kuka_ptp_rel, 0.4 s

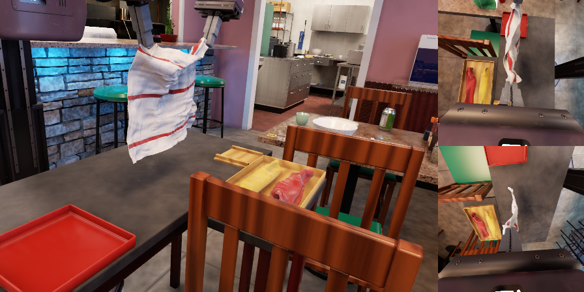R joints 117 29 -104 92 -70 31 69, 514 -42 360, -1 31 -95, -100 0 1, 1. L joints 119 51 -109 96 -72 35 -128, 513 180 361, 0 -42 -91, -100 -1 0, 2. Torso joints 809. Base. Camera 965 -519 379, -46 82 -33, 85 51 8

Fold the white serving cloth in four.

R: PTP_REL {A1 -0.47, A2 -0.01, A3 -0.63, A4 -1.06, A5 0.28, A6 -0.12, A7 -1.26}
R: GRIP(0.0)
L: PTP_REL {A1 -0.47, A2 -0.22, A3 -0.58, A4 -1.40, A5 0.13, A6 0.05, A7 -1.39}
L: GRIP(0.0)
